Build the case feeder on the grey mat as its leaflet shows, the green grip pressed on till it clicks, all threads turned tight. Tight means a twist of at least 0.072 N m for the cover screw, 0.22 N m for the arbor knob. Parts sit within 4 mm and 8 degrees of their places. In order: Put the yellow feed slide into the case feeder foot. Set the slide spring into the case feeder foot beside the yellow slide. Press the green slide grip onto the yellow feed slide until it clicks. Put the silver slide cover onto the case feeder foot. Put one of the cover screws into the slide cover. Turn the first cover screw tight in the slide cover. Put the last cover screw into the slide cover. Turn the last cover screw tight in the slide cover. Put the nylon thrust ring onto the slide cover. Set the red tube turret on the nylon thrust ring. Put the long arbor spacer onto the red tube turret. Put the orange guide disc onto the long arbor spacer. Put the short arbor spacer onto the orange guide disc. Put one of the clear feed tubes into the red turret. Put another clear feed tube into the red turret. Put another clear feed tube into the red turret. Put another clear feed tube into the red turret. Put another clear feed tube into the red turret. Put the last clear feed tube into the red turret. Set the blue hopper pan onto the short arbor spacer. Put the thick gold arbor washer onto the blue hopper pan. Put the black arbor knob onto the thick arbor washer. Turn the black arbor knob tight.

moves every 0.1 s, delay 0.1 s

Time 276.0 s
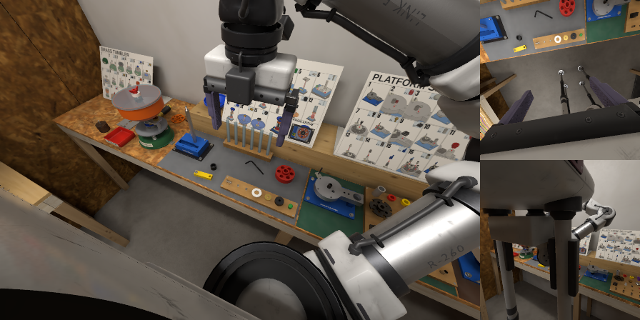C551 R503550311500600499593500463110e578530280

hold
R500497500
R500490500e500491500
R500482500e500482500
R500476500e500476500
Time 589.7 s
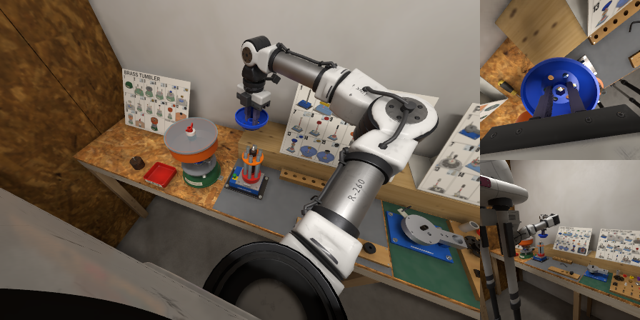C551 R510599382499600499568500427027e565546311

hold
hold
hold
R501500488
R502500475
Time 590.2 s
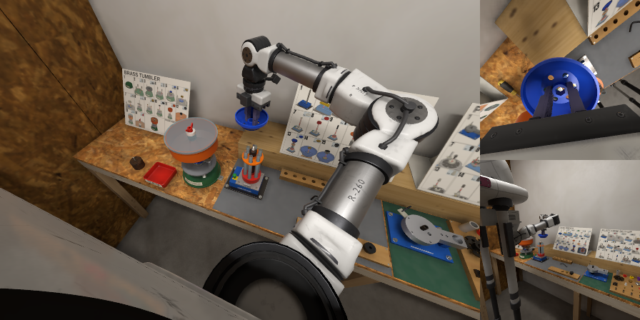C551 R510599381499600499568500427027e566546310

R502500466501500499500e518493478
R502500463e517492477
R502500463e517493476
R503501465
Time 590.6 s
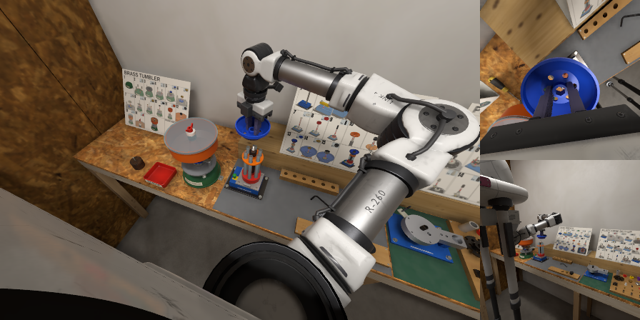C551 R511599368500600500568500427027e571544304

R502505472
R501508480
R501507490
hold
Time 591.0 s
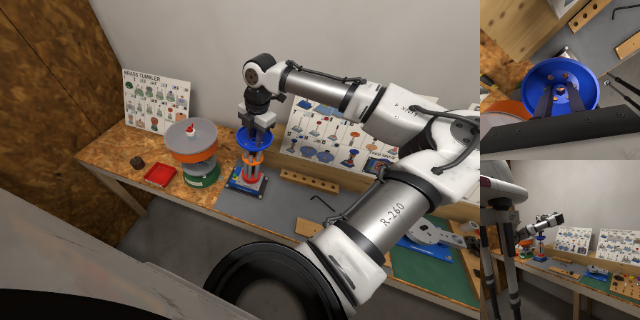C551 R512602357500600500568500427027e577544296

R500504500
R500507500
R500510500
R500510501
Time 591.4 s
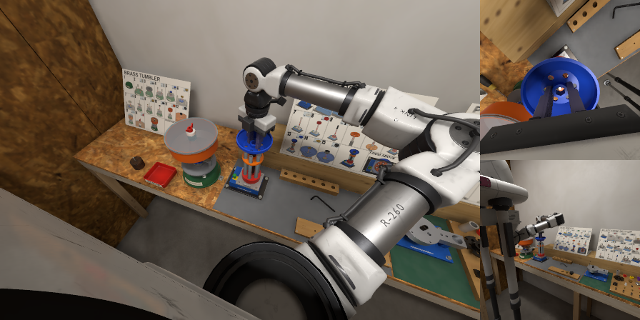C551 R512604357500600500568500427027e577545296

R500510500
R500510500
R500510500e500500500
R500509501
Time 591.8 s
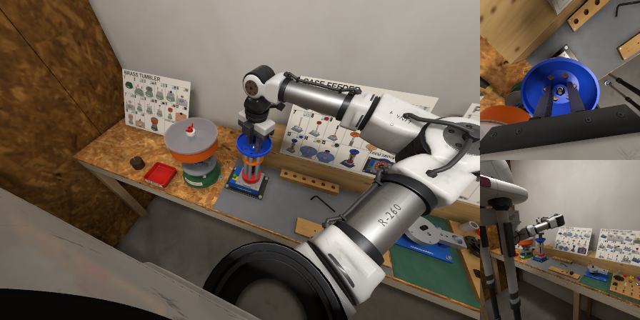C551 R512609357500600500568500427027e578547297

R500505501
hold
hold
R500502500501500500511
hold
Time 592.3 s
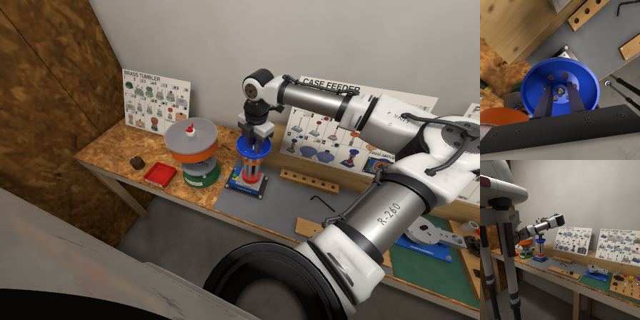C550 R512610358500600500568500427027e577546297

hold
hold
hold
hold
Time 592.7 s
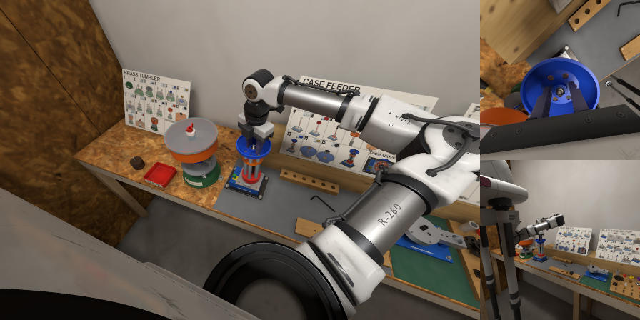C551 R512610357500600500568500427038e578546297

hold
hold
R500488500
R500476500
R501465500
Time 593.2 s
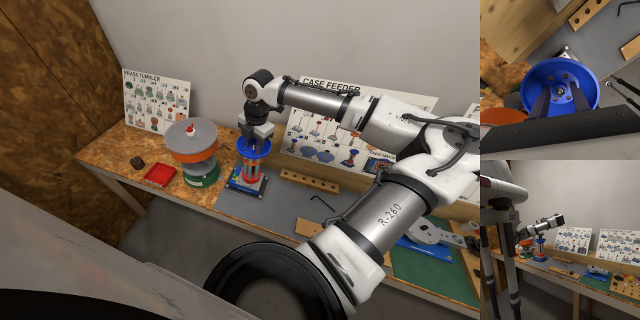C551 R511607357500600500568500427038e577545296

R504463497500499500500e500491494
R519473486500493500500e511499481
R534486474499486500500
R544496467499482500500
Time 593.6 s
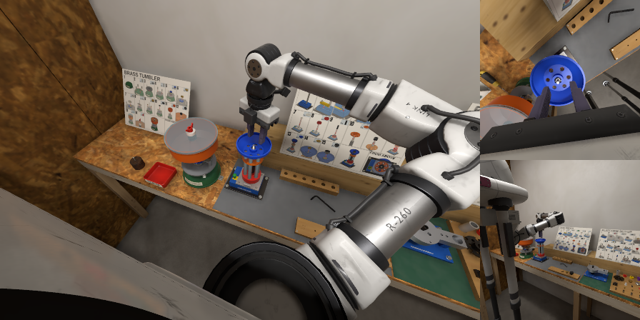C551 R517595354500600501573500432038e582544288

R545500465500481499500
R545507465500481499500e523518449
R544513466499482499500e520520449
R542521468499483500500e517527451
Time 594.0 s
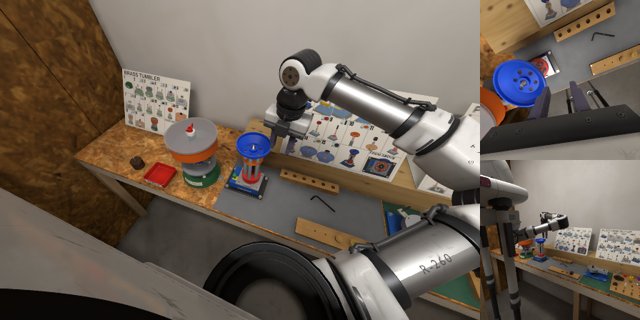C551 R535595340500600501589500454038e592551267

R540527470499483500500e513529453
R538532471499484500500e509530454
R537533471500485499500e505529453
R536533471500485499500e502529452
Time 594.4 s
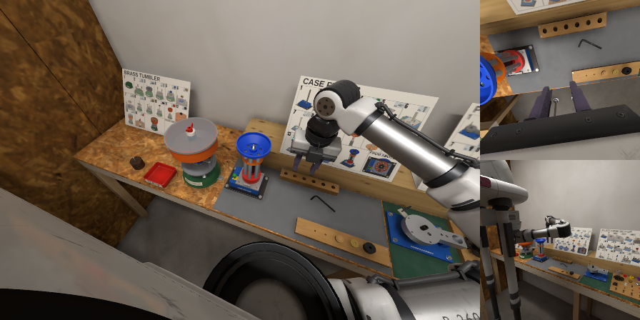C551 R549605329500600500596501473038e595561253

R536533472500485500500e498527453
R537533472499485500500e495524455
R537533472499485499500
R537533472500484499500
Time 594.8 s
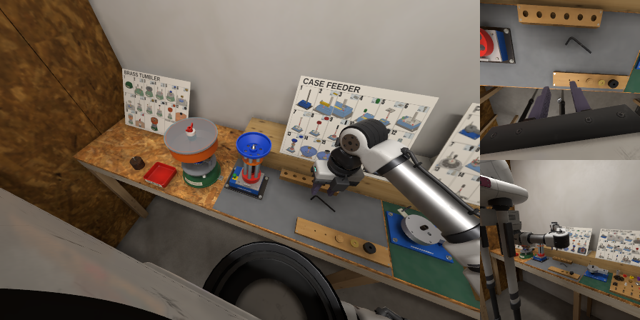C551 R566620315499600500600501497038e594575228

R537533471500484500500
R537533471500485500500e485516462
R536533472500485499500e485511466
R536533472500485499500e485509470
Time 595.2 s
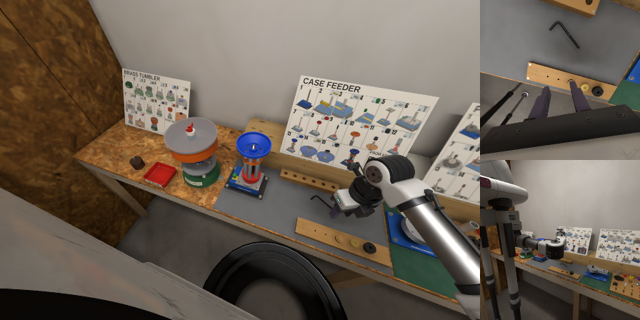C551 R579632305499600501599501517038e590581216

R535532472499485499500
R530525477499488500500
R521519483500491500500
R511510492500495499500
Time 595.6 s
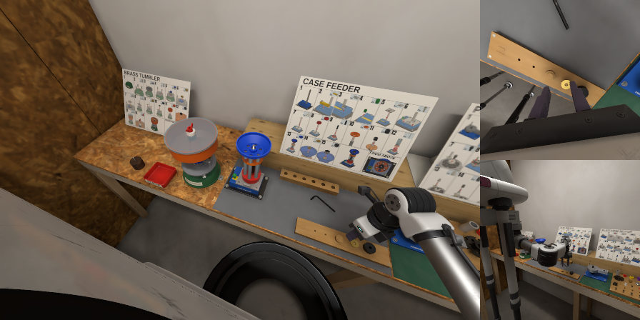C551 R594646294499600500593501537038e583586204

R504504497500498499500
hold
hold
hold
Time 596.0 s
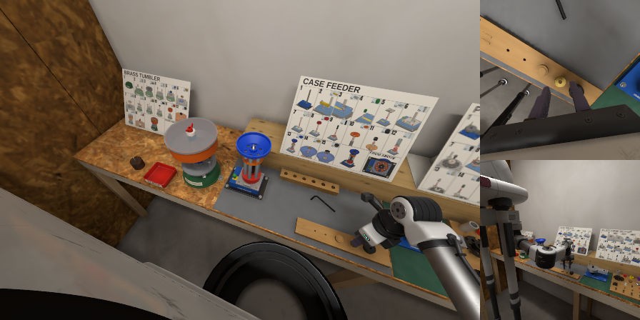C551 R596648292500600500592500540038e583586203

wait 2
R500510500
R500520500
R500522500500500501500
R500516500
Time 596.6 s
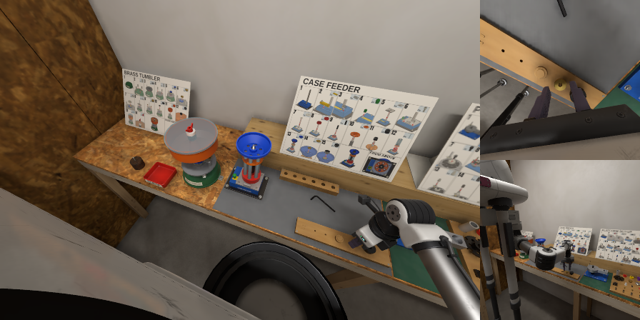C551 R596653292500600500591500540038e583588203

R500509500
hold
hold
R500499500500500500494
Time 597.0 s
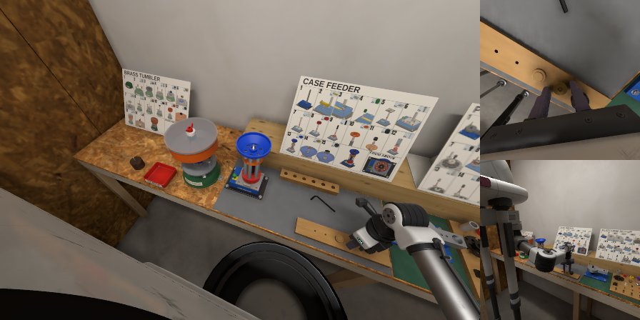C551 R596657292499600500591501540038e582591203

hold
hold
hold
R500500500500500500494
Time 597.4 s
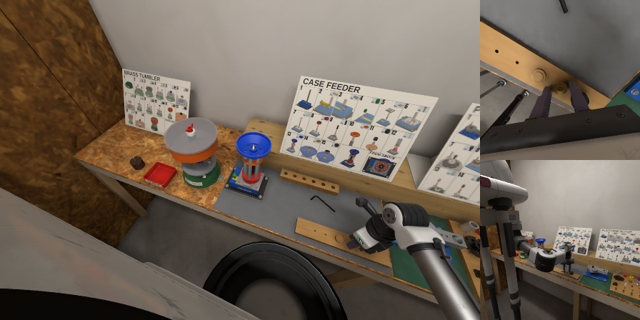C551 R596656292499600500591501540032e582591203

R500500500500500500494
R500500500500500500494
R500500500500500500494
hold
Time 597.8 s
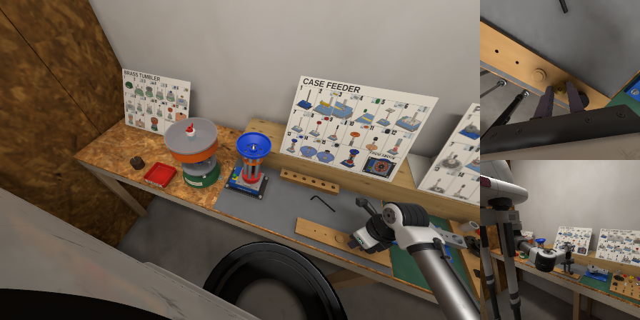C551 R596656292499600500591501540025e582591203

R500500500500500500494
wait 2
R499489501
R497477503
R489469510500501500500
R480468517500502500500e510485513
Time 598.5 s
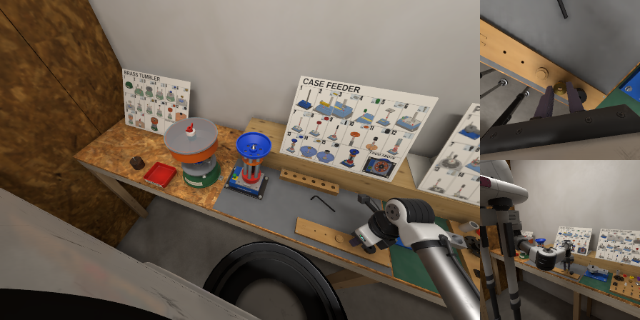C550 R594649294499600501592501540025e584588204

R472468524500503500500e513485520
R469468528500503500500e515487526
R467468529500503500504e516486532
R466468529500503500500e515486536
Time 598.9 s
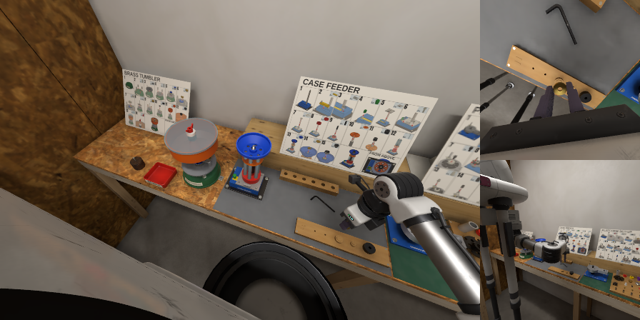C551 R582635304500600500593500536025e590581215

R466468529500503501504e514485536
R466468530500503501500e513483539
R466469530500503500500
R466467530500503500500
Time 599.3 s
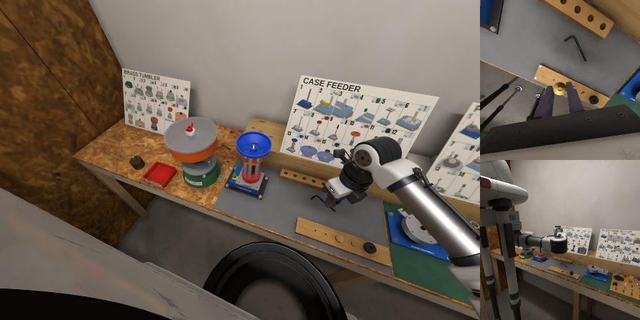C551 R570623315499600500595500532025e594576227

R466468529500503501500
R467468529501503501500e502476544
R467468529501503500500
R466468529500503500500
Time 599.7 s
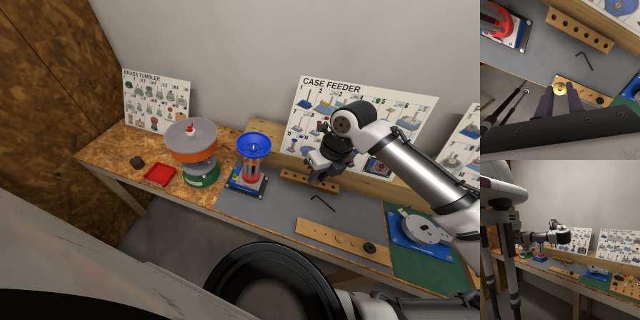C551 R556610327500600500596500528025e596568246

R465470530500503501500
R465472531500503501500
R463477532500503500500e486476548
R461483533500503500500e483478548
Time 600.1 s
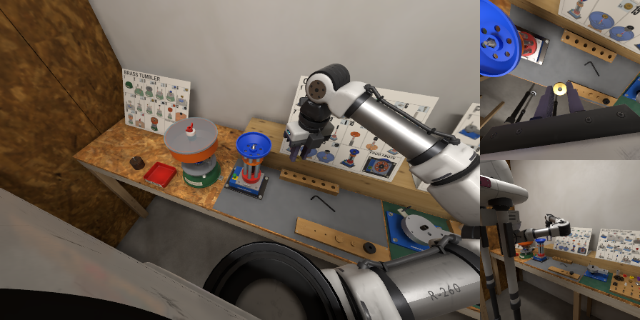C551 R542598340499600500597501524025e594558265

R459491535501504500500e480483548
R459497536501504500500
R459502535500504500500
R462506533500503500500
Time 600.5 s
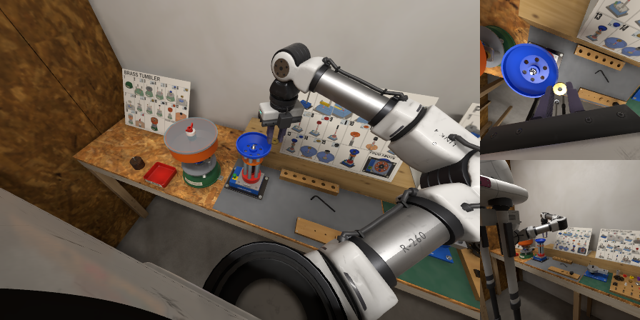C551 R523595356500600499598500518025e583551291

R473513523501502500500
R486519512e493505513
R496515504
hold
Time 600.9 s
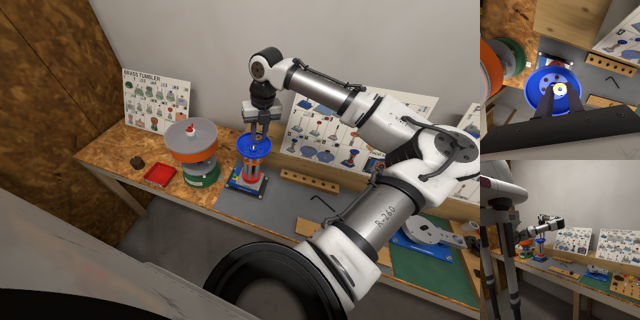C551 R515600362500600500599500516025e578552299

hold
hold
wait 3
R495500493
R490500487500501500500
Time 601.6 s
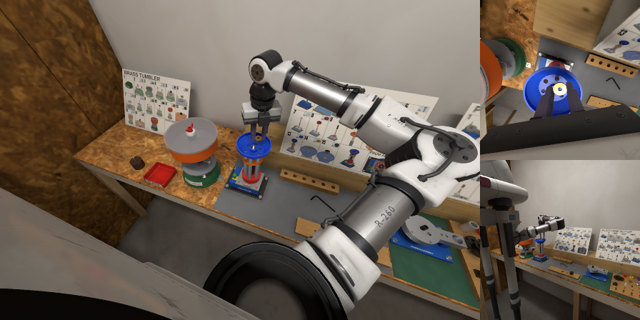C551 R515601362500600500599500516025e578552299

R489503487
R492505491499500501500
R496505496
hold
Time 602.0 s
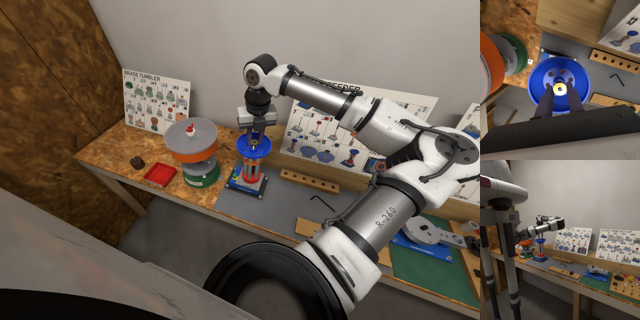C551 R511602357499600500599501515025e579553298

hold
hold
R500502500500500499500
R500505500
R500507500
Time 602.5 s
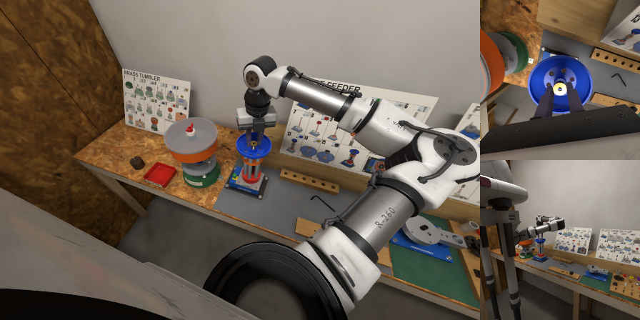C551 R511603357500600499599500515025e578553299

R500507500
R500508500
R500508500
R500506500
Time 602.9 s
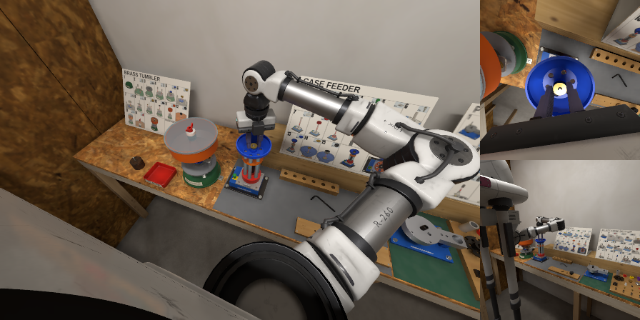C551 R511606357500600499599500515025e579555299

hold
hold
R500502500500500500511
hold
hold
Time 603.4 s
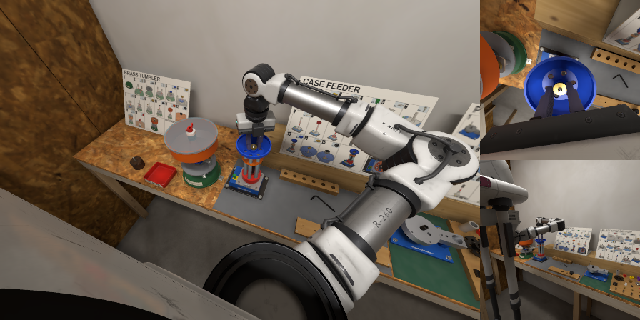C550 R511607357500600500599500515025e579555299

hold
hold
hold
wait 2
R501488499e500491497
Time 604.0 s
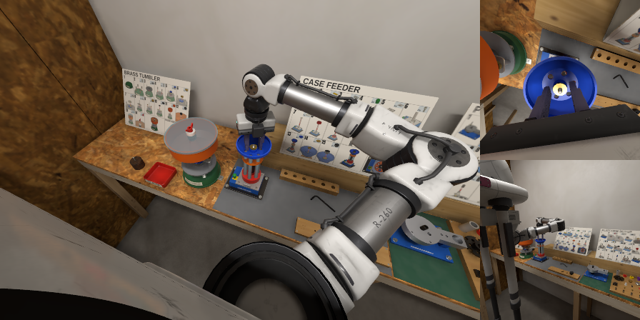C551 R511607357500600500599500515036e579556299

R505477497500499500504e501486493
R516473488500495500500
R529478479500491500507
R539483472500488500500
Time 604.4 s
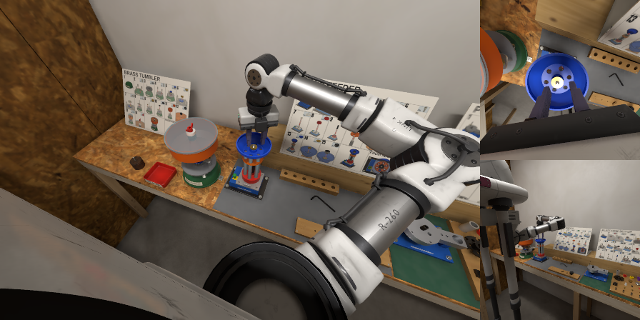C551 R516599354500600500598500520036e582552292

R544487469500486500510e523501452
R545494467500486500500e520492444
R545501467500486499500e517497444
R544513468500487499500e515512448
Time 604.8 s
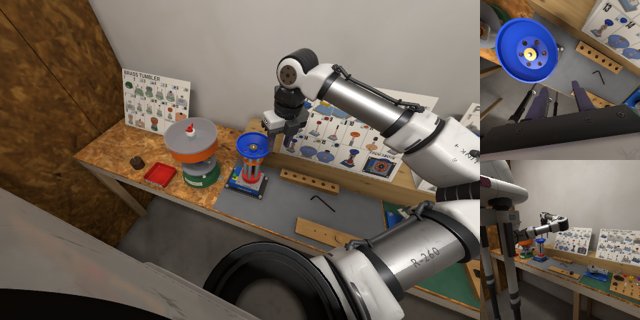C551 R531595343499600500593500536046e589552276

R542523470499487500500e514526452
R540529471499487500500e511528452
R539531471499488499500e507528454
R539531472500488499500e503526453
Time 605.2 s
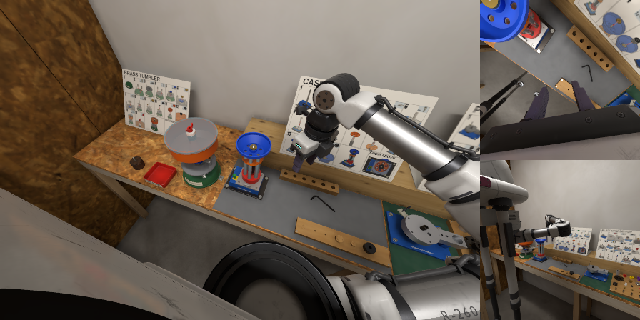C551 R550604329499600500583500555046e596563250

R539531472500488500500
R539530472500488500500
R539530472500488499500
R539530472499488499500e491519459
